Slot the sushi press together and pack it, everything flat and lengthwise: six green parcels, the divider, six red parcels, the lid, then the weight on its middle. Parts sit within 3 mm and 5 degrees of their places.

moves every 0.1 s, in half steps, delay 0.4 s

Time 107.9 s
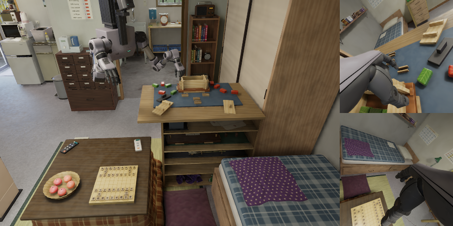C532 R419634558500600500571500429096t515488623i526605624m505606625r484606622l460602603e379651615 L526695712500600500454500589051t515499624i525409626m505457574r489460566l473462559e473692785

B506490510
B503495505
B501498503
B502496504
B505491508
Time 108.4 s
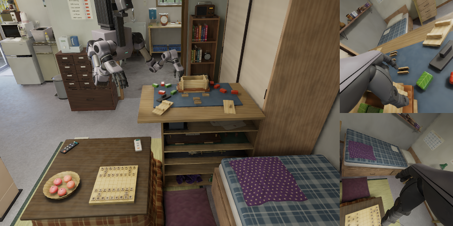C532 R430634547500600500576500436096t515488623i526605624m505606625r484606622l460602603e386651601 L524695709500600500447500585051t515499624i525409626m505457574r489460566l473462559e466692778

B509485513
B512481518
B515477523
B517472527
B520467531
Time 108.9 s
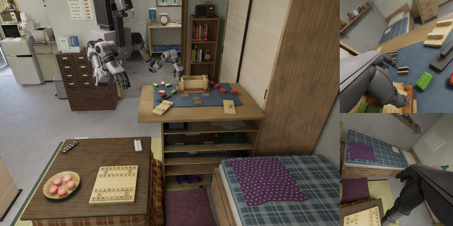C532 R433635545500600500578500437096t515488623i526605624m505606625r484606622l460602603e387651597 L524695709500600500445500583051t515499624i525409626m505457574r489460566l473462559e464692776

B523464535
B525461539
B527457543
B529453546
B531451548
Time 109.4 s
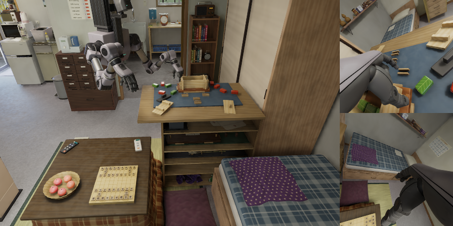C532 R447635534500600500583500444096t515488623i526605624m505606625r484606622l460602603e397651582 L522695705500600500438500578051t515499624i525409626m505457574r489460566l473462559e457692767

B534448552
B536446554
B537444556
B539441558
B540440560
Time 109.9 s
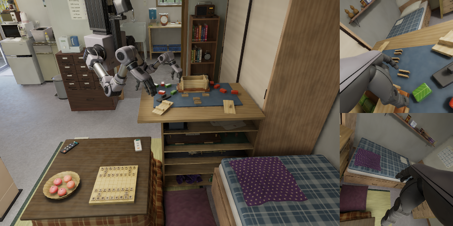C532 R475635519500600500591500459096t515488623i526605624m505606625r484606622l460602603e417651558 L521695700500600500426500567051t515499624i525409626m505457574r489460566l473462559e446692750

B540440560
B540439561
B540439561
B542437563
B541439561
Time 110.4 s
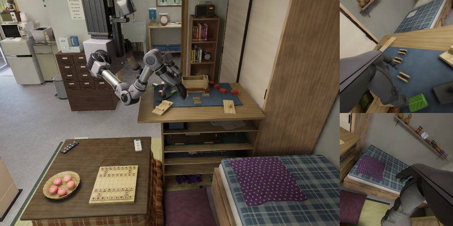C532 R514634505500600500598500479096t515488623i526605624m505606625r484606622l460602603e449651532 L521695692500600500413500549051t515499624i525409626m505457574r489460566l473462559e437692726

B541439561
B539441558
B538441558
B538442558
B537444556
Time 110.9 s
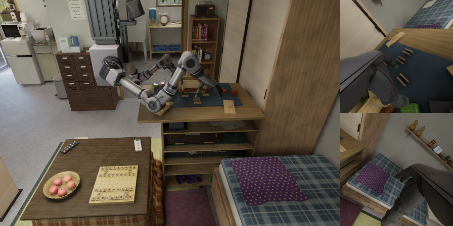C532 R555635501500600500600500500096t515488623i526605624m505606625r484606622l460602603e490651512 L522695685500600500405500530051t515499624i525409626m505457574r489460566l473462559e432692697

B534447552
B532450550
B530453547
B528457543
B526459540
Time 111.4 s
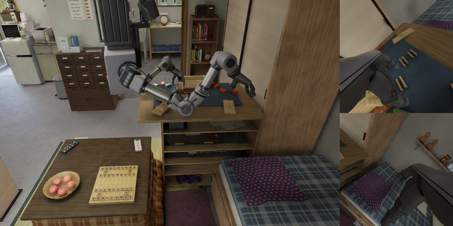C532 R598634505500600500598500522096t515488623i526605624m505606625r484606622l460602603e532651502 L525695678500600500400500508051t515499624i525409626m505457574r489460566l473462559e435692670

B524462537
B521466533
B518471529
B516475525
B513479520
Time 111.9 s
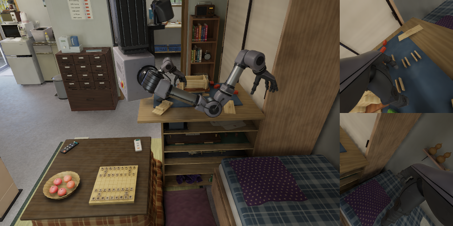C532 R633634517500600500591500541096t515488623i526605624m505606625r484606622l460602603e565651501 L528695672500600500401500489051t515499624i525409626m505457574r489460566l473462559e441692650

B509484515
B507488511
B504493507
hold
hold
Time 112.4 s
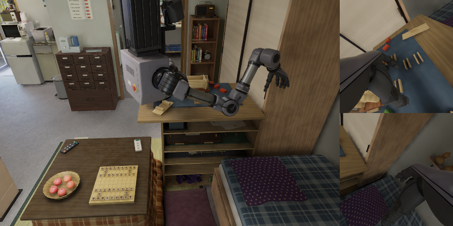C532 R650634526500600500587500549096t515488623i526605624m505606625r484606622l460602603e585651503 L531695670500600500402500479051t515499624i525409626m505457574r489460566l473462559e446692638

hold
hold
L495502507500494500500
L486504514500486500500
L477508525500476500500
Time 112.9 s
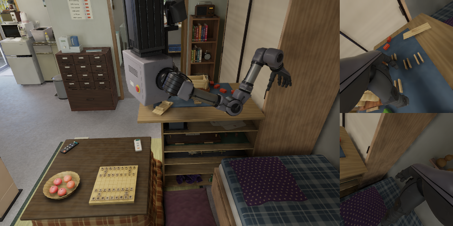C532 R655634529500600500585500552096t515488623i526605624m505606625r484606622l460602603e590651503 L531695669500600500403500476051t515499624i525409626m505457574r489460566l473462559e447692636

L469510534500468500500
L464512541500464500500
L464512541500462500500
L464512541500462500500
L465512540500464500500
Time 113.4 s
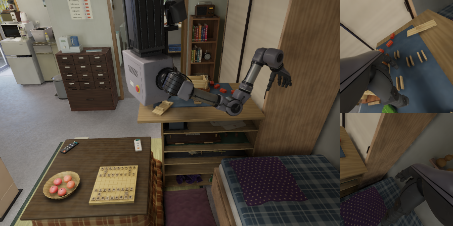C532 R655634529500600500585500552096t515488623i526605624m505606625r484606622l460602603e590651503 L529695671500600500405500469051t515499624i525409626m505457574r489460566l473462559e443691637

L464512541501462502500
L464514541501462502500
L464512541500462500500
L462512542500462500500
L464512541503462500500
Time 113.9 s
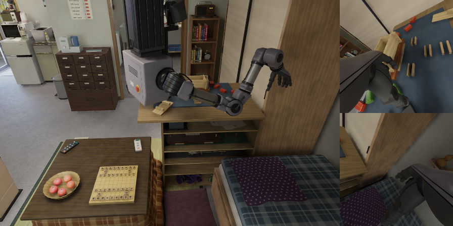C532 R655634529500600500585500552096t515488623i526605624m505606625r484606622l460602603e590651503 L519699683500600500423500436051t515499624i525409626m505457574r489460566l473462559e431686641

L464512541501462502500
L464512541500462500500
L464512541500462500500
L463512539501462502500
L464512541501462502500
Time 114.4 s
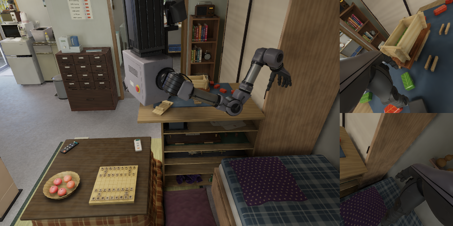C532 R655634529500600500585500552096t515488623i526605624m505606625r484606622l460602603e590651503 L509702694500600500450500413051t515499624i525409626m505457574r489460566l473462559e424682644

L464512541500462500500
L464512541500462500500
L464512541501462502500
L464512541501462502500
L465512540500464500500
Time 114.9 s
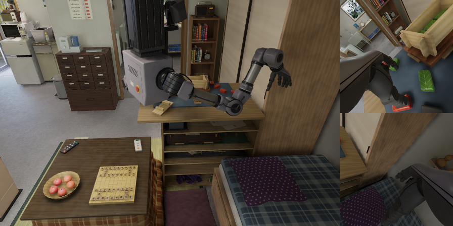C532 R655634529500600500585500552096t515488623i526605624m505606625r484606622l460602603e590651503 L499706705500600500484500401051t515499624i525409626m505457574r489460566l473462559e423679647

L464512541500462500500
L464512541501462502500
L464512541501462502500
L464512541501462502500
L463512539501462502500
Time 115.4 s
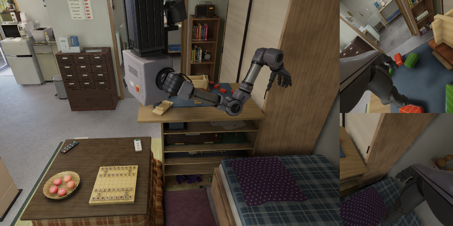C532 R655634529500600500585500552096t515488623i526605624m505606625r484606622l460602603e590651503 L489709717500600499520499402051t515499624i525409626m505457574r489460566l473462559e425677650

L465512540500462500500
L464512541500462500500
L464510541501464502500
L469510537501466502500
L475508529501472502500
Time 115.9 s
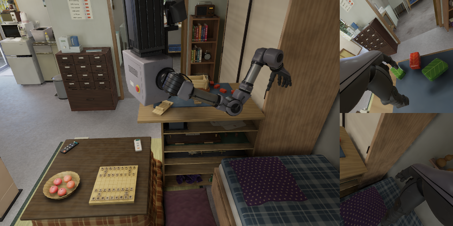C532 R655634529500600500585500552096t515488623i526605624m505606625r484606622l460602603e590651503 L481712727500600500550500414051t515499624i525409626m505457574r489460566l473462559e431677652

L483506517500484500500
L491504508500492500500
hold
hold
hold
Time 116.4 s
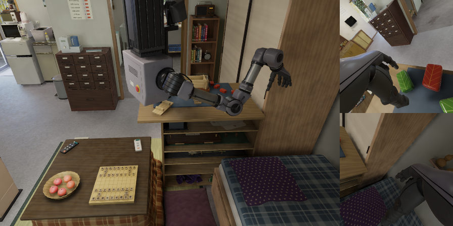C532 R655634529500600500585500552096t515488623i526605624m505606625r484606622l460602603e590651503 L471715737500600499576500435051t515499624i525409626m505457574r489460566l473462559e440676656

L500518500501494502500t500498500
L498536501503490500500t500495500i500504500
L498536501502492499500
L498522501t500495500
L500510500t500496500i500504500
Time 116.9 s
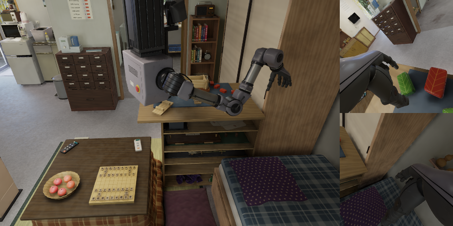C532 R655634529500600500585500552096t515488623i526605624m505606625r484606622l460602603e590651503 L470716739500600499580500440051t515499624i525409626m505457574r489460566l473462559e441675657

Lt500496500i500504500
Lt500496500i500504500
Li500504500
Lt500502500i500500499
Lt500498500i500504500m500500499r500500499
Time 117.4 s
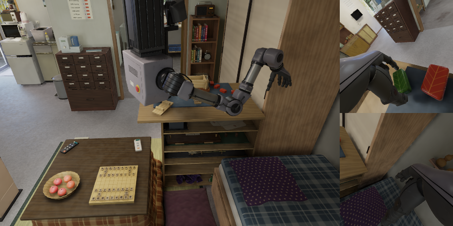C532 R655634529500600500585500552096t515488623i526605624m505606625r484606622l460602603e590651503 L469722739500600500583500444042t515493624i524413626m505457574r489460566l473462559e445678655

Lt500495500i500505500m500500497r500500497l500500498
hold
Lt500494500i499505500m500500497r500500497l500500497
Lm500500497r500500497
Li500506500m500500497l500500498
Lt501495500m500500497r500499498l500499498
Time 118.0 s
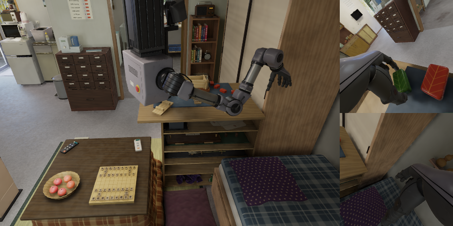C532 R655634529500600500585500552096t515488623i526605624m505606625r484606622l460602603e590651503 L470723739500600500583500444038t515491624i524417626m505457573r489460565l473462559e445678655

L500498500
L500484500
L503464500500502500500t501494499i500505499m500499499r500499499l500499499
L513436500498510501500
L526418496498518501500
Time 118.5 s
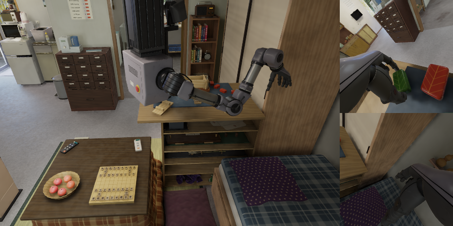C532 R655634529500600500585500552096t515488623i526605624m505606625r484606622l460602603e590651503 L469722739500600500583500444036t515489625i524419626m505456568r489459560l473462555e445678655

L540420495500526500500
L550432491500534500500
L555448490500538500500
L555462490500538500500t500494500i499506500
L553472492500536500500
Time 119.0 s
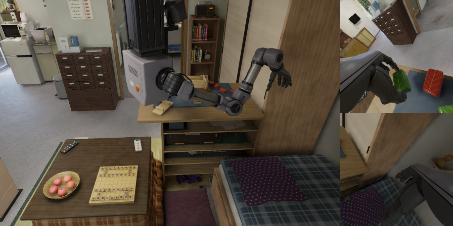C532 R655634529500600500585500552096t515488623i526605624m505606625r484606622l460602603e590651503 L472710739500600500578500438035t515488624i524419625m505456567r488458559l472461553e443675658

L556478492500536500500
L556482492499536498500
L553486492499536498500
L550488491500536500500
L555490490502538499500
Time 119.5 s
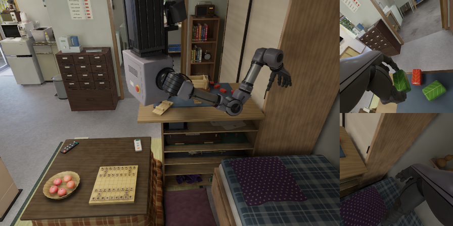C532 R655634529500600500585500552096t515488623i526605624m505606625r484606622l460602603e590651503 L487697736499600501553501415034t515487624i523420626m505456567r488458559l472461553e445674659

L555494490502536499500
L555494490500538500500
L553496492499536498500
L553498492499536498500
L553500492500536500500
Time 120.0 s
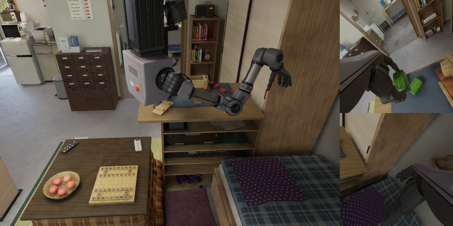C532 R655634529500600500585500552096t515488623i526605624m505606625r484606622l460602603e590651503 L501693734500600501522501402033t515487624i523421626m505456567r488458559l472461553e451676657

L556500492500536500500
L553502492500536500500
L553500492502538499500t501494500i499506499
L553500492500536497500
L553500492499536498500
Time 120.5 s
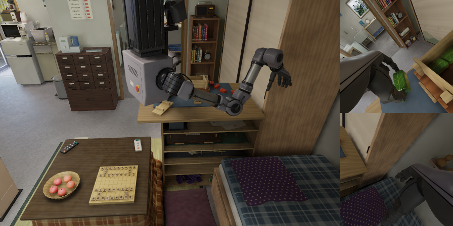C532 R655634529500600500585500552096t515488623i526605624m505606625r484606622l460602603e590651503 L516692732500600500487500401033t515487624i523421626m505456567r488458559l472461553e459678655

L553500492500536500500
L553500492500536500500
L555500490500536500500
L555500490502538499500
L553500492502538499500
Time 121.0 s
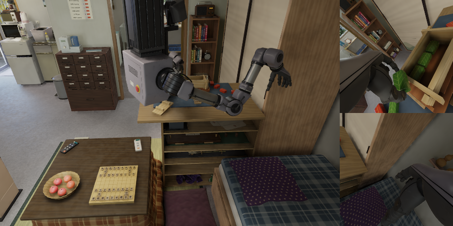C532 R655634529500600500585500552096t515488623i526605624m505606625r484606622l460602603e590651503 L531692729500600500453500412033t515486624i523422625m505456567r488458559l472461553e467677655

L553500492499536498500
L553500492499536498500
L553500492500536500500
L555500490500536500500
L553500492500536500500
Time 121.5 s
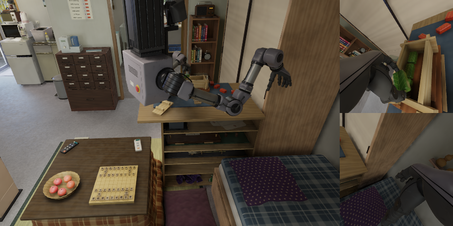C532 R655634529500600500585500552096t515488623i526605624m505606625r484606622l460602603e590651503 L546692727500600501426501433032t515486624i523422625m505456567r488458559l472461553e477674654

L553500492500536500500
L549498493500534500500
L539498493502526499500
L525500495502516499500
L510502497500508500500
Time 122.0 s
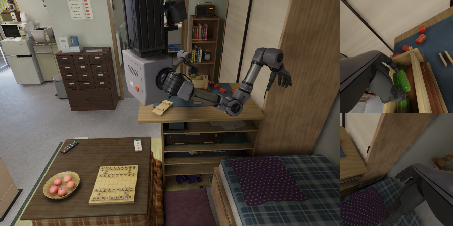C532 R655634529500600500585500552096t515488623i526605624m505606625r484606622l460602603e590651503 L561693724500600500407500463032t515486624i523422625m505456567r488458559l472461553e490665656

hold
hold
hold
hold
L501512502
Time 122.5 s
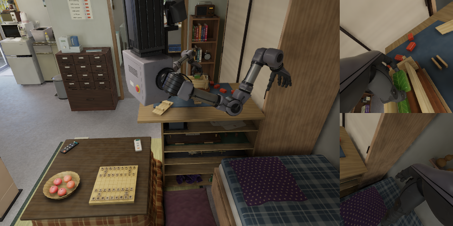C532 R655634529500600500585500552096t515488623i526605624m505606625r484606622l460602603e590651503 L569693723500600500402500482032t515486624i523422625m505456567r488458559l472461553e498657656

L503528500
L502550499
L503564500
L501570502
L501560502
L500548500
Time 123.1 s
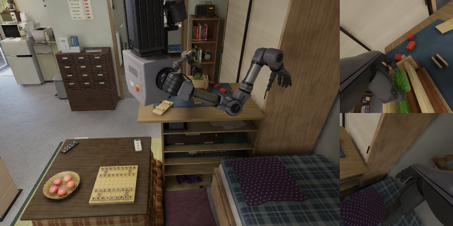C532 R655634529500600500585500552096t515488623i526605624m505606625r484606622l460602603e590651503 L570696723500600500402500482032t515486624i523422625m505456567r488458559l472461553e499657656

L502532499
L502516499
hold
hold
hold
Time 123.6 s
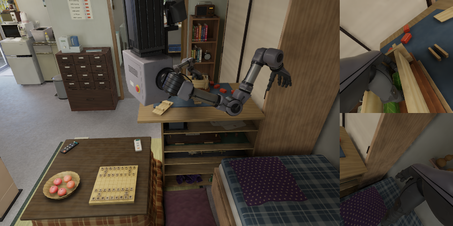C532 R655634529500600500585500552096t515488623i526605624m505606625r484606622l460602603e590651503 L570712723500600500402500482032t515486624i523422625m505456567r488458559l472461553e500657655

L500500500t501497500i500503500
L500502500t500501500i500501500
Li500499500
Lt500501500
Li500499500
Lt500501500i500499500
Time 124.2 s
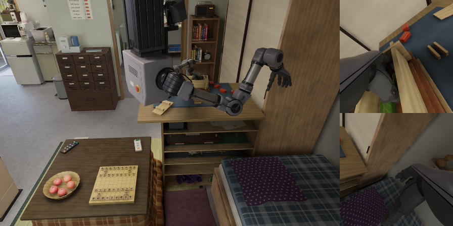C532 R655634529500600500585500552096t515488623i526605624m505606625r484606622l460602603e590651503 L570714723500600500402500482032t515486624i523422625m505456567r488458559l472461553e500657655

Lt500505500i500495500
L498498501500500497500t500509500i501491500m500501504r500501503l500501503
L497494503500502487500t500507500i500493500m500501505r500501505l500501504
L493492501499502474500m500500505r500501505l500501504
L492490499501502467500m500500504r500501504l500501503
L490492498501500470500l500501502
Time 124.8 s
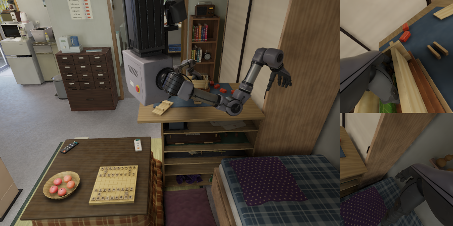C532 R655634529500600500585500552096t515488623i526605624m505606625r484606622l460602603e590651503 L570714723501600500402501482039t515491625i524417626m505456567r488458559l472461553e500656655

L494494500499500480500
Lt501499500m500500501r500500501l500500501
L501498502500500497500
hold
hold
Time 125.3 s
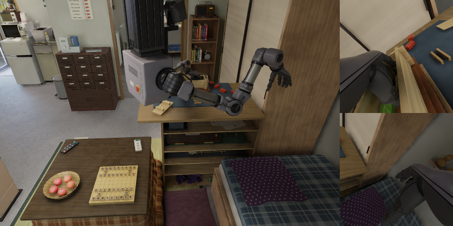C532 R655634529500600500585500552096t515488623i526605624m505606625r484606622l460602603e590651503 L569712723523597501404523483047t514496624i524412626m505456573r489460565l473462559e488667655

L500500503500500494500t500499500i500502500
L498502504501500489500t500496500i500506500
L498502501500500487500t500492500i499509500
L503498500500500487500t500490500i499510500
L506498500501500489500t500490500i499511500
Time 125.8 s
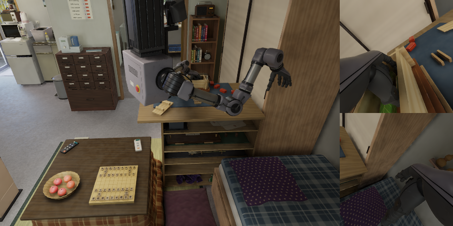C532 R655634529500600500585500552096t515488623i526605624m505606625r484606622l460602603e590651503 L569711723526597501405525484046t515496624i524412626m505456574r489460566l473462560e487668655

L506500500502500490500t500491500i500505500
L506502498500500494500t500492500i500505500
L507502499t500502500i500503500
L510502499t500499499i499508499m500500497r500500498l500500498
L510502499t500497499i499508499r500500497
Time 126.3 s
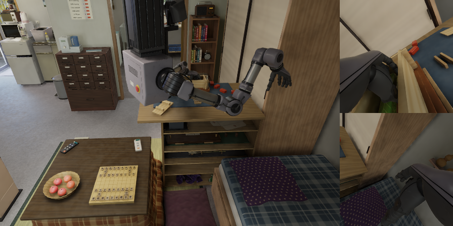C532 R655634529500600500585500552096t515488623i526605624m505606625r484606622l460602603e590651503 L570711723536593502408536484029t515485625i523425626m505456574r489460566l473462560e483670656

L507502499m500500497r500500497l500500497
L507502499t500496500m500500497r500500497
L507502499t500498501i501494501m500500503r500500503l500500502
hold
L504500499
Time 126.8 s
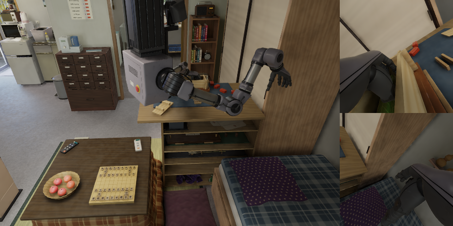C532 R655634529500600500585500552096t515488623i526605624m505606625r484606622l460602603e590651503 L572712723537593502409537484020t515480624i522434625m505456572r489460564l473462558e485669656

L506500500r500500501
hold
hold
hold
L492488499t500503500i500497500
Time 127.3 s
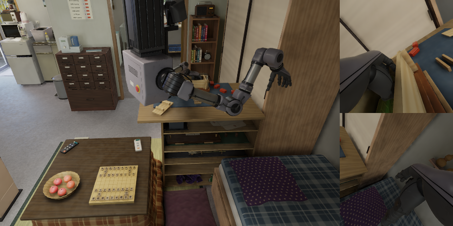C532 R655634529500600500585500552096t515488623i526605624m505606625r484606622l460602603e590651503 L574712723537593502409537484019t515478625i523429626m505456574r489460566l473462559e486668656

L482472500t500506500i501494500
L482446500t500510500i501491500
L487420500t500511500i501490500
L486404496498496501500t500512500i501489500
L479402491500492503500t500511500i501489500
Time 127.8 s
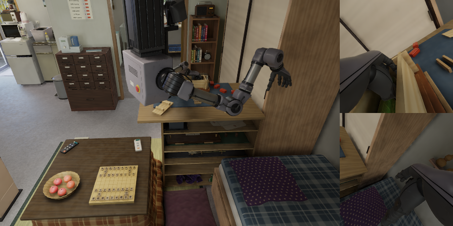C532 R655634529500600500585500552096t515488623i526605624m505606625r484606622l460602603e590651503 L573710723537593502409537484021t515479625i523428626m505456574r489460566l473462559e486668656

L463412484498484507500t500509500i501492500
L447428477498476510500
L431452472498470513500
L430476470496468514500
L427492470494466515500
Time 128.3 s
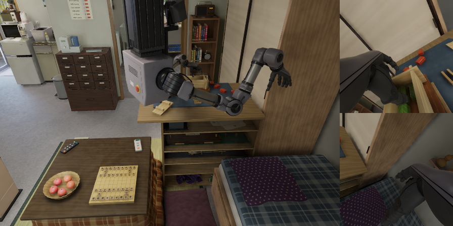C532 R655634529500600500585500552096t515488623i526605624m505606625r484606622l460602603e590651503 L568688722536593504409536480046t515495625i524411626m505456574r489460566l473462559e478671657

L427502470494466515500
L426510471493466514500
L426518471492466515500
L427526473490468513500
L427534473490468513500
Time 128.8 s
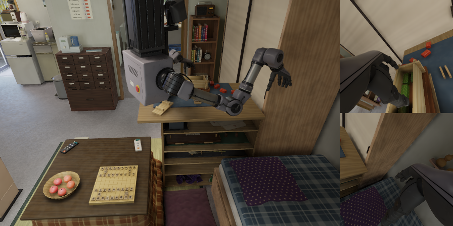C532 R655634529500600500585500552096t515488623i526605624m505606625r484606622l460602603e590651503 L549678714522597509415524452051t515499625i525409626m505456574r489460566l473462559e463677655

L426548474490468513500
L431560474491470511500
L438578476491472511500
L450588482491478508500
L467592486494484505500
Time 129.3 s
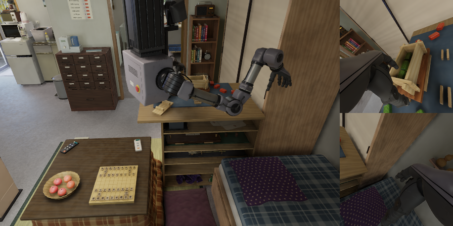C532 R655634529500600500585500552096t515488623i526605624m505606625r484606622l460602603e590651503 L528685706508599507433511427051t515499625i525409626m505456574r489460566l473462559e447681652

L478590492497490503500
L490572495498496501500
L494548500
L498524501
hold
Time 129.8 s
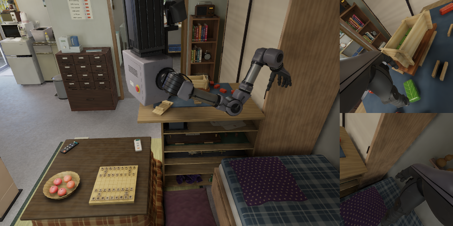C532 R655634529500600500585500552096t515488623i526605624m505606625r484606622l460602603e590651503 L515707701501600501449501414051t515499625i525409626m505456574r489460566l473462559e434685643

hold
hold
L502518499500498500500t500499500i500503500
L500534497500496500500t500497500i500505500
L499534498
L498522501i500505500
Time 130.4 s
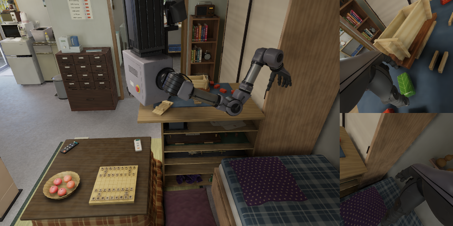C532 R655634529500600500585500552096t515488623i526605624m505606625r484606622l460602603e590651503 L513716701500600500450501413051t515499625i525409626m505456574r489460566l473462559e433689637

L500510500t500498500i500505500
Lt500498500i500505500
Lt500498500i500505500
Lt500498500i500505500
Lt500498500i500505500
